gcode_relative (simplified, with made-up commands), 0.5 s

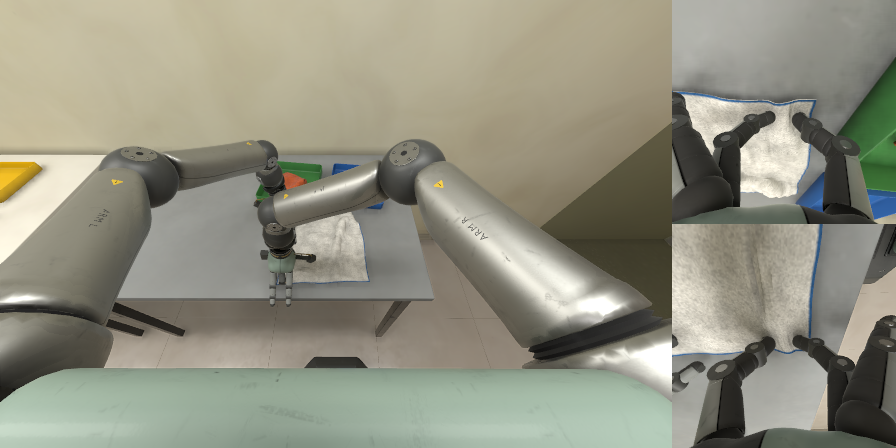R 436 169 18, 0 13 -99, -100 -3 0, 19, tips 0 -19 144, 23 100 131, 0 18 146, -23 100 131. L 647 171 18, 0 -12 -99, 100 2 0, 19, tips 0 19 144, 23 -103 129, 0 -18 146, -23 -102 130. Base. Head 0 53. Camera 129 1 695, 60 0 -80, 0 -100 0

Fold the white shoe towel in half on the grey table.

T1 G91 G1 X4.9 Y0.5 Z0.4 A0.0 B0.0 C0.0 S5.0
T1 M100 (thumb) 0.0 5.5 0.2
T1 M100 (middle) 0.0 -6.3 -0.5
T2 G91 G1 X-5.3 Y-0.2 Z-0.1 A0.0 B0.0 C0.0 S6.3
T2 M100 (thumb) 0.0 -3.9 0.8
T2 M100 (middle) 0.0 5.8 1.1
